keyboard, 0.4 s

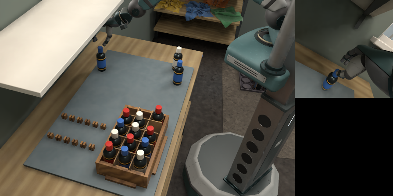R -189 716 1123, -29 95 -11, -90 -24 36, 32, tips 15 23 125, 21 70 126, 4 70 126. Base. Camera 1690, 3 69 73, 100 -4 0

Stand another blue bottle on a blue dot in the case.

> a1 f3 x1
